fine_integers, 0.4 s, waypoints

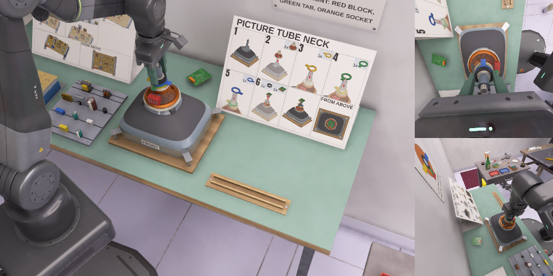R 505 51 992, 0 0 -100, -93 -36 0, 40. Base. Camera -37 -731 1878, 42 46 -78, 71 -71 -4
50472,5073,99164,25869,-17782,4,4013,0,0,0

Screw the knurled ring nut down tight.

50433,5054,99192,20101,-24099,-13,3069,-17,7,2
